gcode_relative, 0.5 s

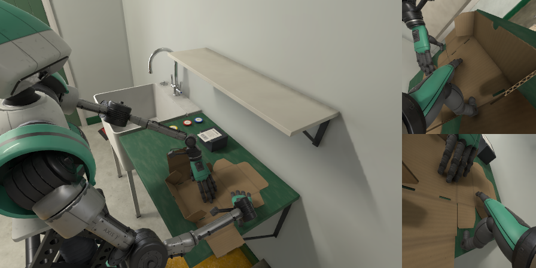R 552 -282 -2, 16 -9 -98, 53 85 1, 96, tips 15 16 107, 27 143 97, 4 154 102, -18 145 98, -39 124 84. L 486 -63 -3, 2 10 -100, 5 99 10, 96, tips 16 -15 107, 27 -142 99, 5 -158 97, -18 -144 99, -38 -123 85. Base. Camera 99 -642 807, 45 67 -59, 84 -53 5

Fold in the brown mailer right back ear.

T1 G91 G1 X0.0 Y0.2 Z-4.3 A-0.2 B0.1 C-0.1 S95.9
